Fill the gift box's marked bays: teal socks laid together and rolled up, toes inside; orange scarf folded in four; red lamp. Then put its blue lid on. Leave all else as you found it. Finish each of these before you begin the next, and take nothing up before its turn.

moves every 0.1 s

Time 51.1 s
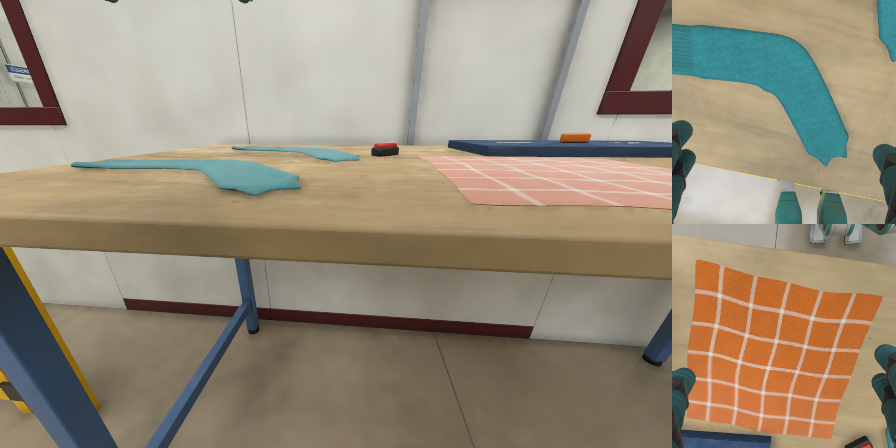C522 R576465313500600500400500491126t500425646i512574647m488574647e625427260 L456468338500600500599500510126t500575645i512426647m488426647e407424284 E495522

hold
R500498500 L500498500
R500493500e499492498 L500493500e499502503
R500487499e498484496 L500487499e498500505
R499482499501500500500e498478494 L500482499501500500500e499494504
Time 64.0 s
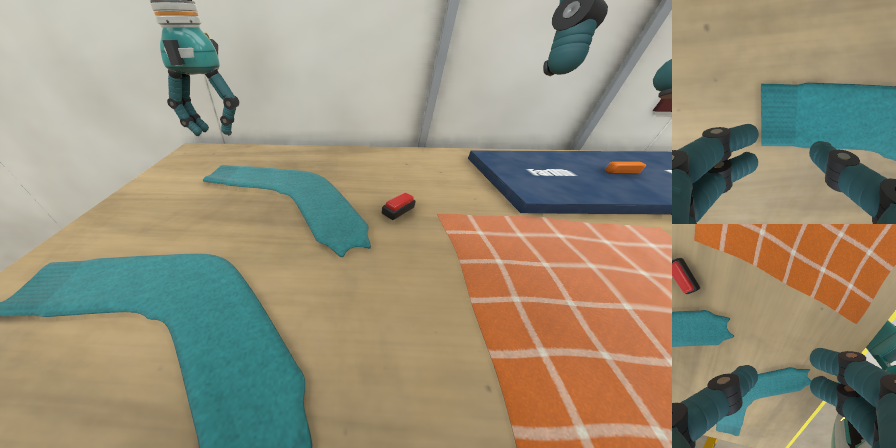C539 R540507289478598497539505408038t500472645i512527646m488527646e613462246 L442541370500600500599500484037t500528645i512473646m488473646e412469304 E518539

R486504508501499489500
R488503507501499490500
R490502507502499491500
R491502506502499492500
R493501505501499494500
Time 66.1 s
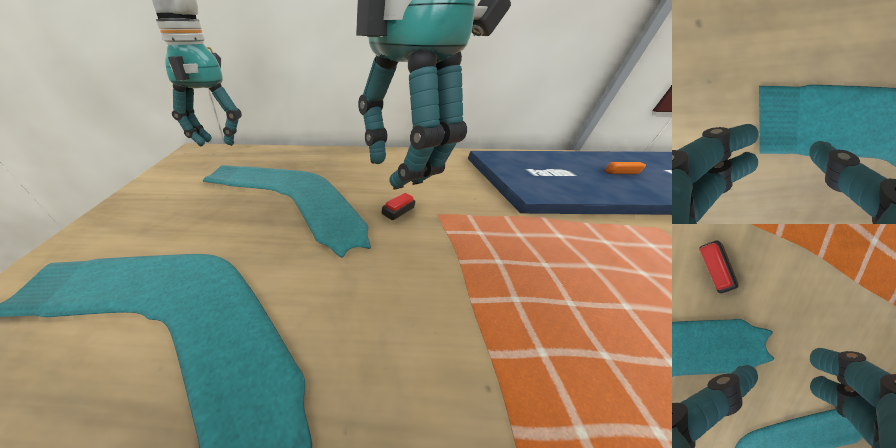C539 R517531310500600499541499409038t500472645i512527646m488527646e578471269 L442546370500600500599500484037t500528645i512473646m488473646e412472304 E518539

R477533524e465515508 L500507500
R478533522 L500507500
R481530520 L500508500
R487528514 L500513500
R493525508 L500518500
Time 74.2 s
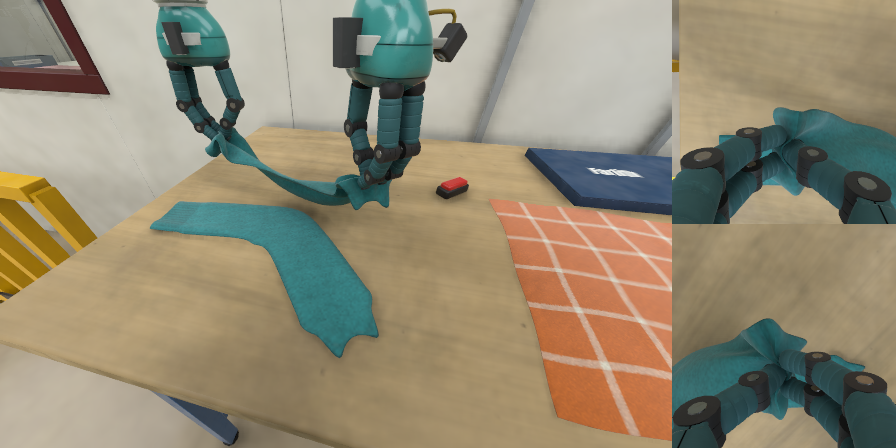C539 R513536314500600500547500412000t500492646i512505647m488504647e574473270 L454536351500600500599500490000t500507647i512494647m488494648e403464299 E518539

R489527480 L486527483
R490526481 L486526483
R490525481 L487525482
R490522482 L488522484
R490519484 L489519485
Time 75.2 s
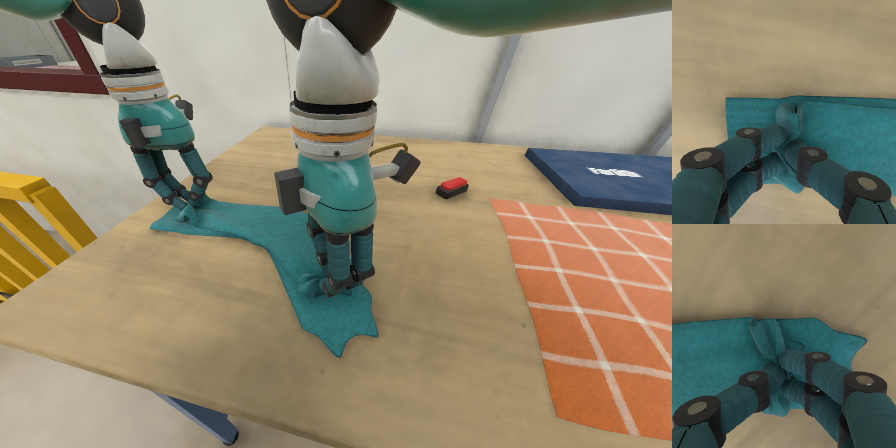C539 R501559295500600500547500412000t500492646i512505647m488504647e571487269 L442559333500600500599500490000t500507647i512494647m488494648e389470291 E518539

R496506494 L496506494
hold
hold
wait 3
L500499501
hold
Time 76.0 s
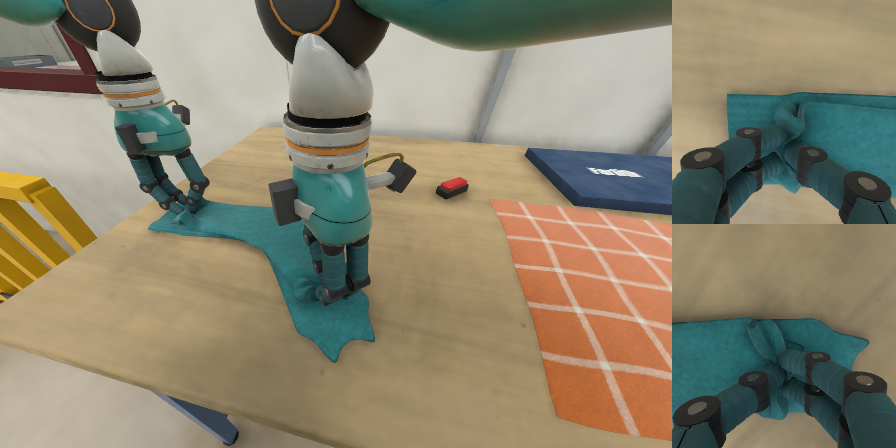C539 R501560294499600500547500412000t500492646i512505647m488504647e571488269 L441560332500600500599500490000t500507647i512494647m488494648e388470290 E518539

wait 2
R500499500t500510495i500494497m500493496 L499500500t500489494i500507496m500508496
Rt500498498i500505499m500505499 L499499500t500504498i500493499m500493499
R501499499t500485499i500517500m500517499 L499499500t500521499i500478500m500478499
R501499498t500481500i500520500m500521500 L499499500t500526499i500476500m500474499
R501498498t500483501i500517501 L498497500t500523500i500479500m500478500e500495500
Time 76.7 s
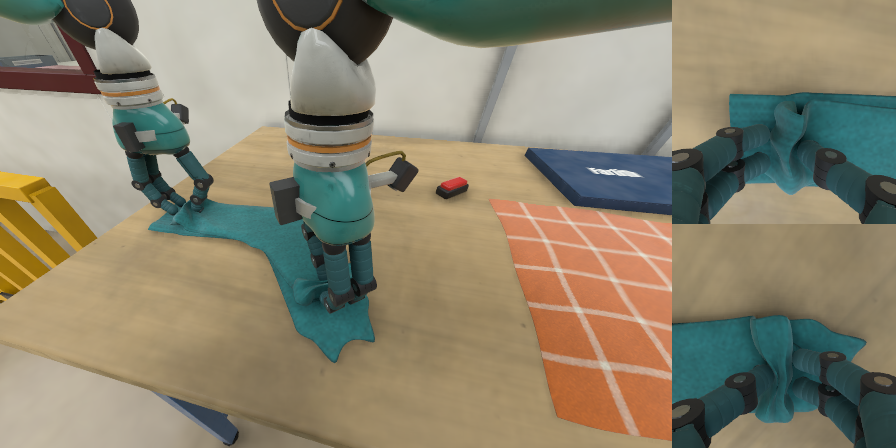C539 R501559293499600500547500412020t500480645i512518646m488517646e571488269 L440559332500600500599500490029t500524646i512477647m488478647e388469290 E518539

R501496498t500492500i500509500 L497495500t500511500
R502492497 L496491501m500495500
R502488496i500501500 L495487501
R502484497500500499500 L496482500
R502480498 L499478499
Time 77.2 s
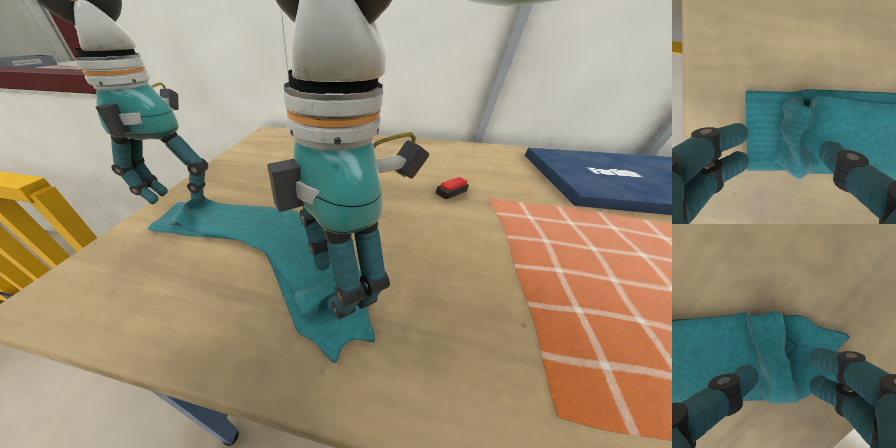C539 R502554292500600500547500412037t500473645i512527646m488526647e573485269 L438553332500600500599500490052t500535646i512466647m488466647e386465288 E518539

R502473500e504481503 L504472497
R506468503 L511469494500502501500
R520471506500503500500 L522478485501509501500
R534479509500506500500 L533490476501515502500
R543485511500507500500 L540497472501517502500
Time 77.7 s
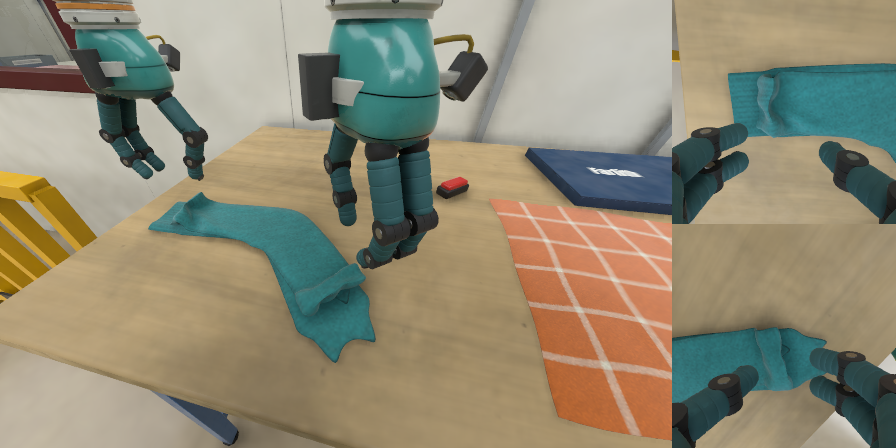C539 R511539294500600501543500410037t500473645i512527647m488526647e581475268 L448541326499600501597502477052t500535646i512466647m488466647e388461289 E518539

R546488511500508500500 L541500471501518502500e521503517
R547490510499508500500 L541501471501518502500e525503519
R547490511499507500500 L541502471501518502500e529506519
R547490511500507500500 L541503470501518502500
R547490511500508500500 L541504470501518502500
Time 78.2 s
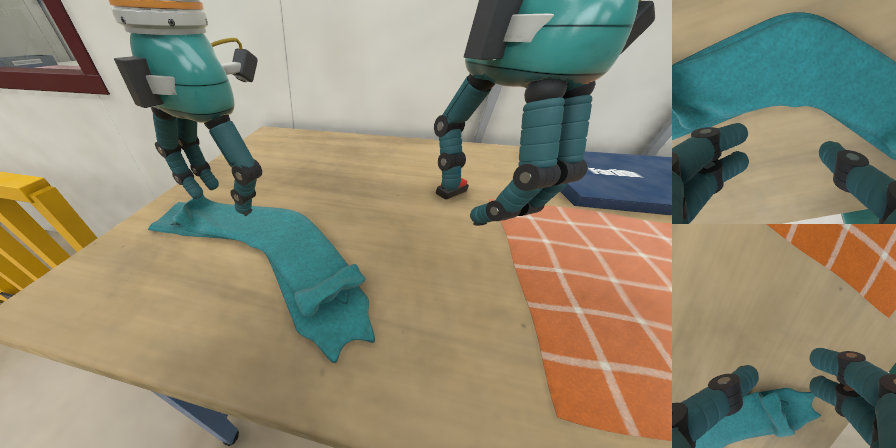C539 R537533300500600500529500404037t500473645i512527647m488526647e599471259 L471542310496600505584507446052t500535646i512466647m488466647e402464299 E518539

R548491511500508500500 L541506469501517502500
R548489512500507500500 L541506471501517501500
R547489511500507500500 L541506471501518501500
R545490511500508500500 L541508470501518502500e552509512
R541491510500507499500 L538510473501517502500
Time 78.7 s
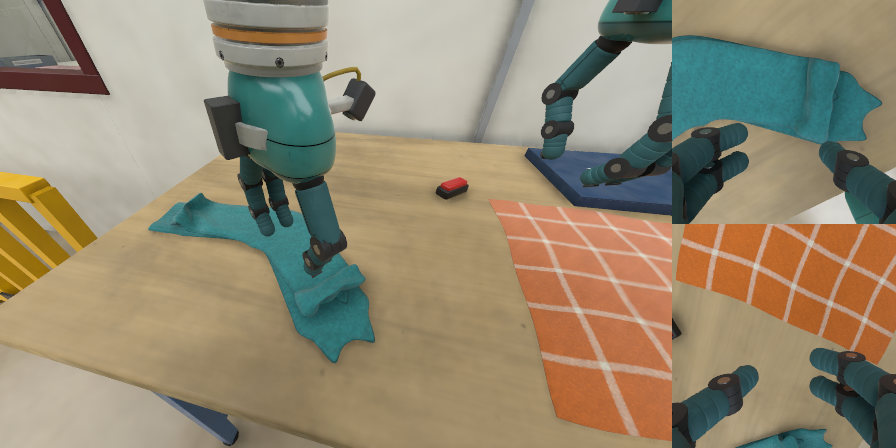C539 R563528306499600500515500401037t500473645i512527647m488526647e611468249 L494545294494599509560511421052t500535646i512466647m488466647e428470308 E518539

R535493508500505499500 L532512476501515502500
R524494506500504500500 L522516484501510501500
R515497503500503500500 L513520491500505500500
R506499501e502495498 L505523496
L501523499
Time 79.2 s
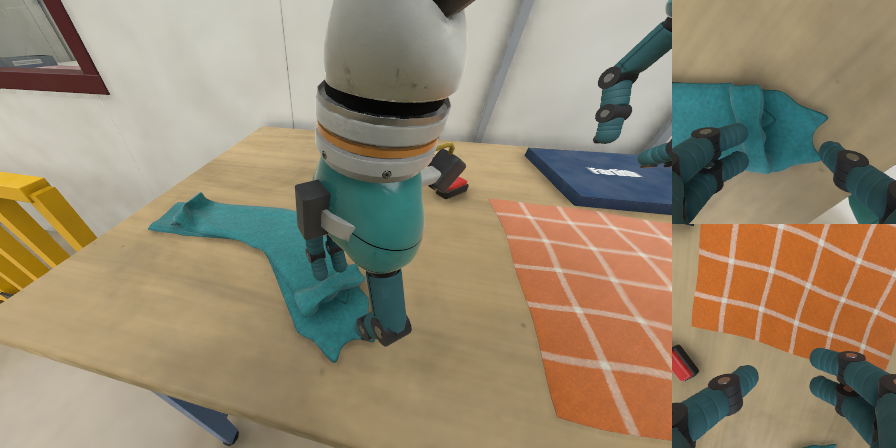C539 R575525309499600500508500400037t500473645i512527647m488526647e614466245 L505554286493599511546513412052t500535646i512466647m488466647e443478308 E518539

L500522500
L500518500
L500511500
Lt500501500
hold
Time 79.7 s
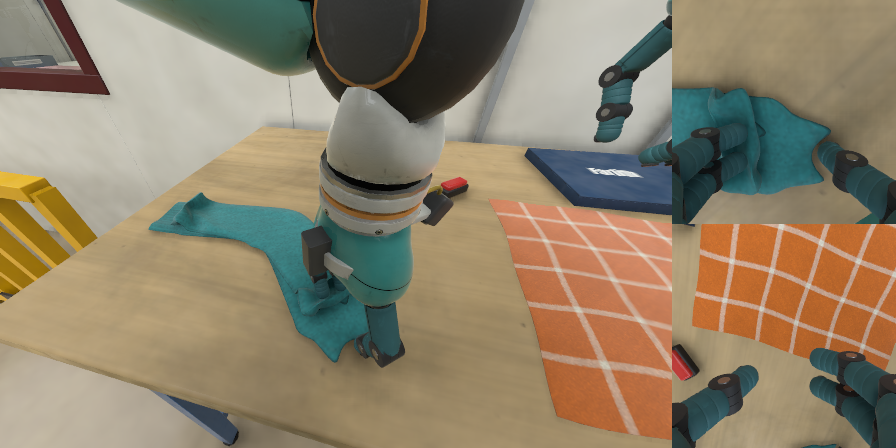C539 R575525309500600500508500400037t500473645i512527647m488526647e615465246 L505562286494599511546512412051t500533645i512465647m488465647e443482308 E518539

Li500501500
Lt500503501
hold
R501499501
R501499502 Lt500503501m500501500
R500499501
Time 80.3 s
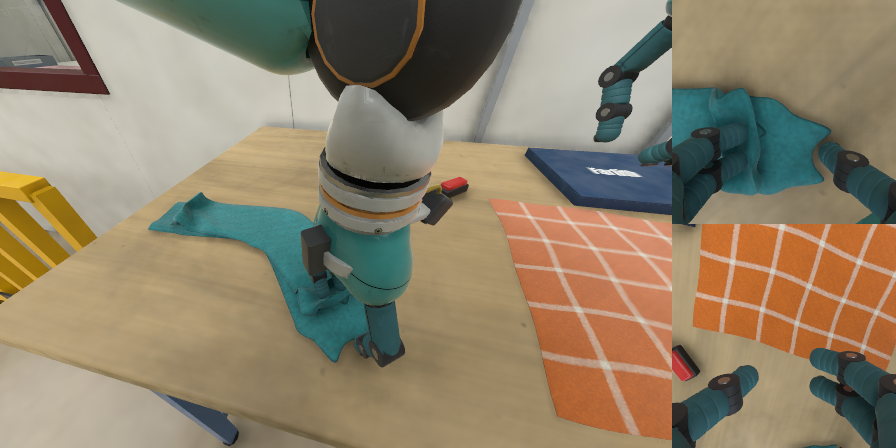C539 R575525309500600500508500400037t500473645i512527647m488526647e614465246 L505562286494599510546512412051t500534645i512466647m488466647e443482308 E518539

Lt500504501
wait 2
L499503501t500497501i500505500m500505500
Lt500496501
L499503502i500505500m500505500
L498503503t500495500i500505500m500505500
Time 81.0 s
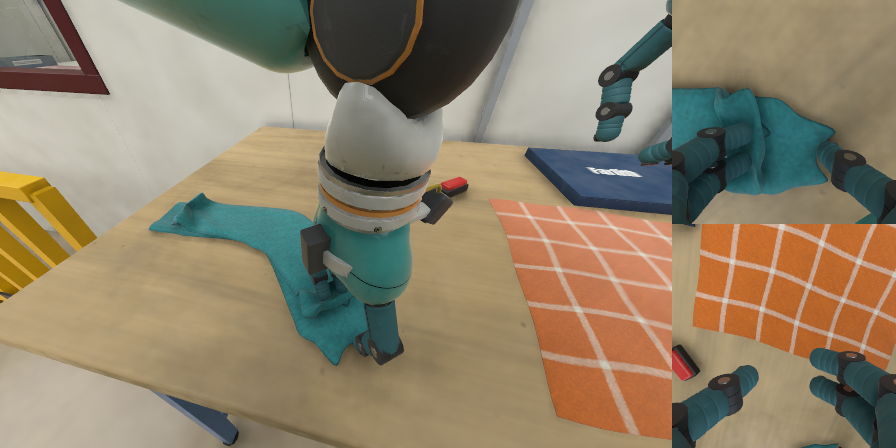C539 R575525309500600500508500400037t500473645i512527647m488526647e614465246 L505562286494599510546512412046t500532646i512470647m488469647e443482308 E518539

L498503504t500494500i500506500m500505500
L498504503t500494500i500506500m500505500
Lt500494500i500506500m500505500
L498503502t500494500i500506500m500505500
L497503503t500494500i500506500m500505500
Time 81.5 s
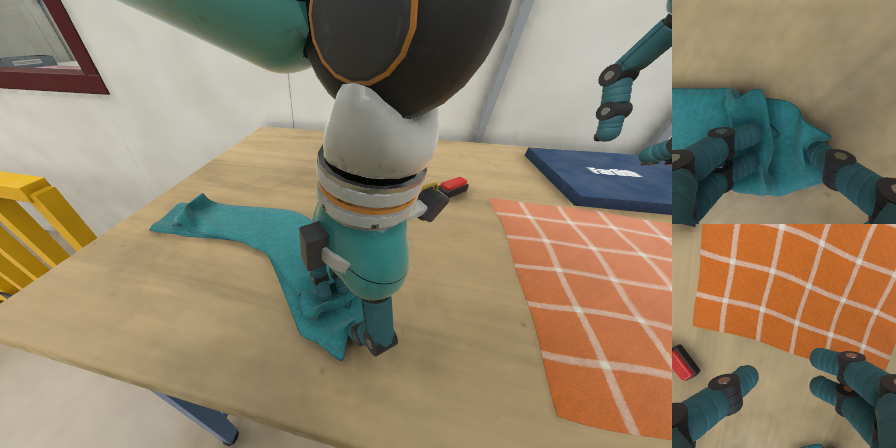C539 R575525309500600500508500400037t500473645i512527647m488526647e614465246 L505562287494599511546512412032t500525646i512477647m488475647e442482308 E518539

Lt500494500i500506500m500505500
L498503501t500494500i500506500m500505500
L498503501t500494499i500506499m500505500
L498503501t500494499i500507499m500505500
Lt500495500
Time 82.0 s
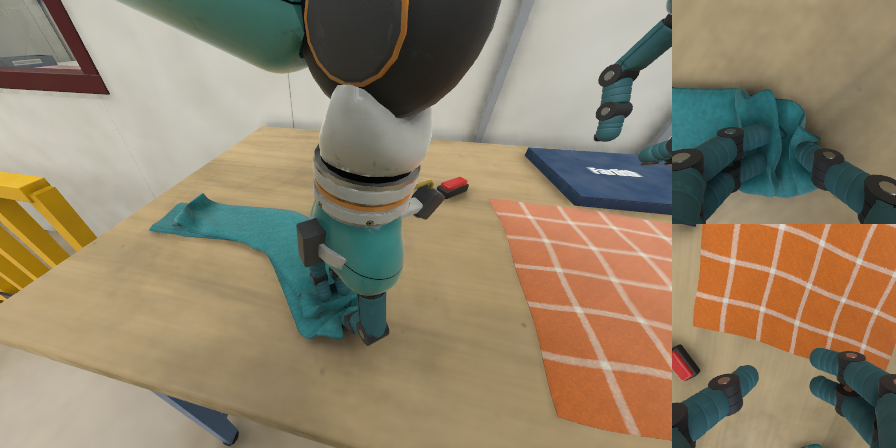C539 R575525309500600500508500400037t500473645i512527647m488526647e614465246 L504562288494599512546513412017t500516645i512483647m488481646e442482308 E518539

L499503500t500496500i500506500m500504500
L499503501t500496500i500505500m500504500
Lt500495500i500505500
L499504500t500495500i500506500m500504501
L498504500t500495500i500506500
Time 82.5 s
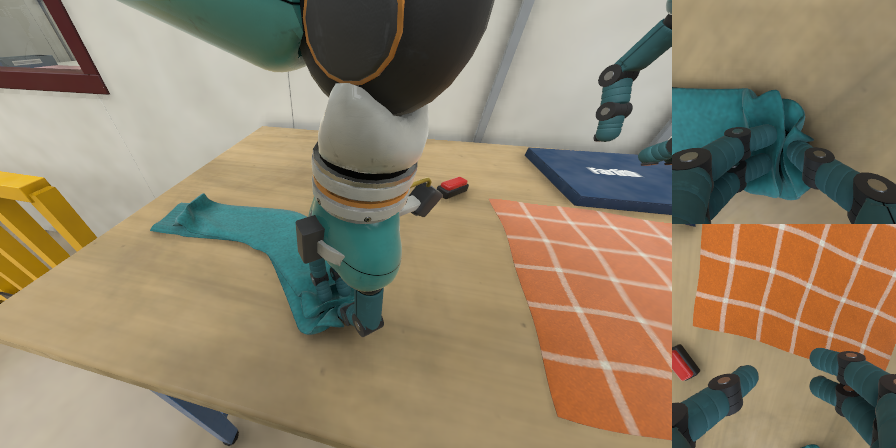C539 R575525309500600500508500400037t500473645i512527647m488526647e614465246 L504562289494599512546513412007t500510646i512487647m488485646e441481308 E518539

L498503500498500499500t500495500i500501500m500504501
L499496500493500497500t500494500m500505500
L499489500487500494500t500494500i500499499m500505500
L498485503485500492500t500494499m500506499
L496484506484500492500m500505500
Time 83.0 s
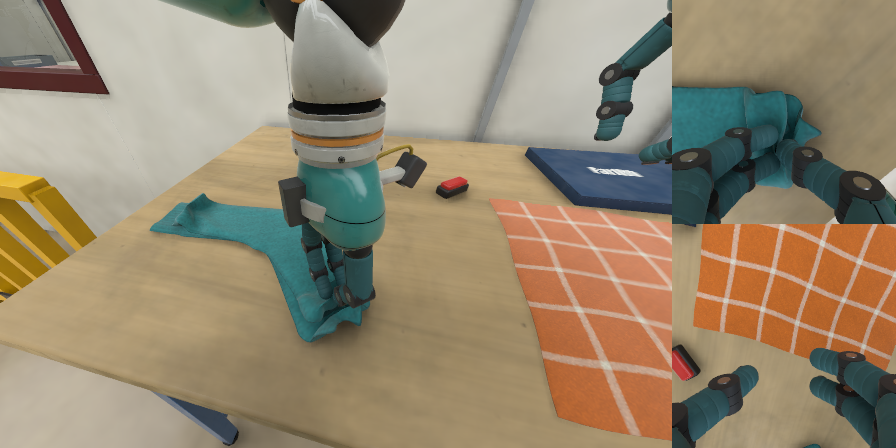C539 R575525309500600500508500400037t500473645i512527647m488526647e614465246 L503557289502600497547496412000t500503646i512488647m488490647e432480308 E518539

L495487508484500492500m500505500
L495491511484500492500m500506500
L494494512484500492500t500499500m500507499
L493496513484500492500m500508499
L493499514484500492500t500496498i500502499m500505497
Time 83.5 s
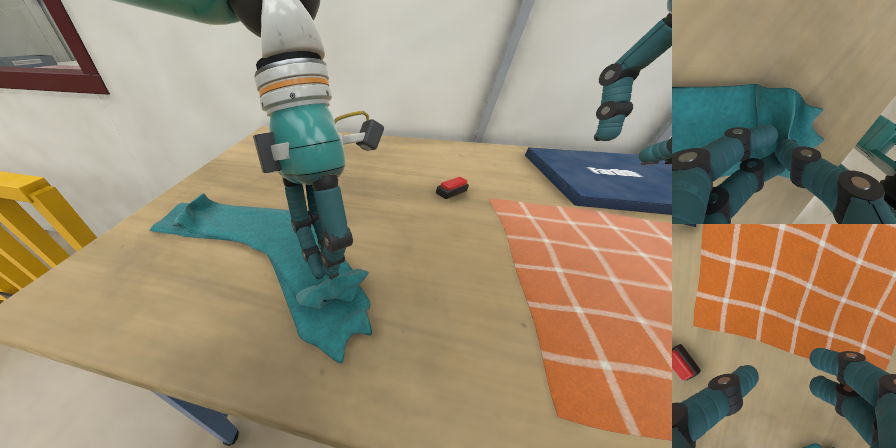C539 R575525309500600500508500400037t500473645i512527647m488526647e614465246 L500552294517593467544463418000t500503646i512487646m488495648e419481305 E518539

L493502514484500491500t500491496i500507498m500507496
L493508514485500491500t500486493i500510497m500510495
L493512514485500492500i500509497m500511495
L493513512486500493500t500499498i500502500m500506498
L494512511488500493500t500501499i500501500m500505498
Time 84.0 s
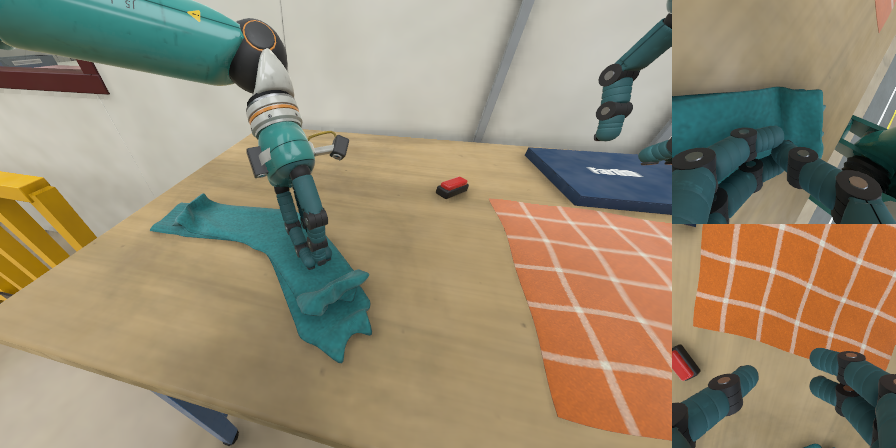C539 R575525309500600500508500400037t500473645i512527647m488526647e614465245 L496557302532574441535433435000t500501645i512492645m488495647e415491302 E518539

L497508506493500496500t500499498m500506497
Lt500498498
Lt500500499i500499500m500503498
Lm500502499
hold
hold
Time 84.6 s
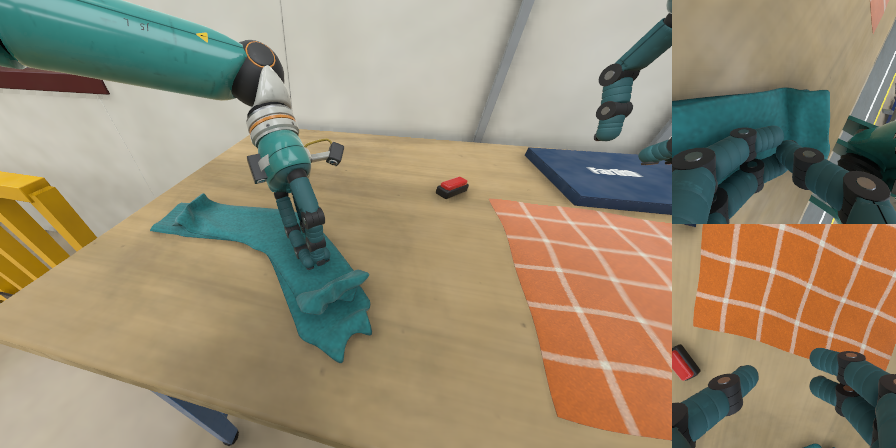C539 R575525309500600500508500400037t500473645i512527647m488526647e614465246 L496558303533571438533429437000t500503644i512491645m488496646e416494301 E518539

L498495503502500501500t500503501i500496501m500498500
L497490506503500502500t500519503i500484502m500483502
L497487507503500502500t500531503i500472502m500469502
L497487506504500502500t500532500i500471500m500467500
L498488503506500503500t500525498m500475498e496483503
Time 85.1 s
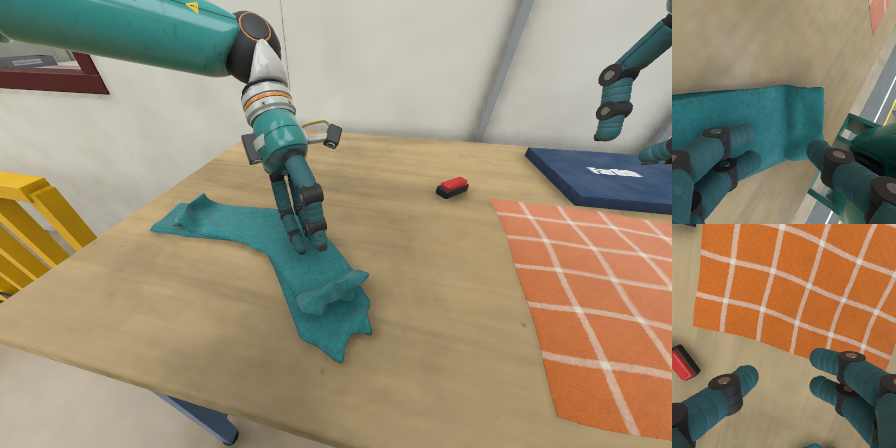C539 R575525309500600500508500400037t500473645i512527647m488526647e614465246 L494553306531575442535434434045t500531647i512467648m488470648e415490302 E518539

L501488499508500504500
L503490494510500505500t500506499m500494499
L504494490511500506500
L505495489512500506500
L506495488512500506500
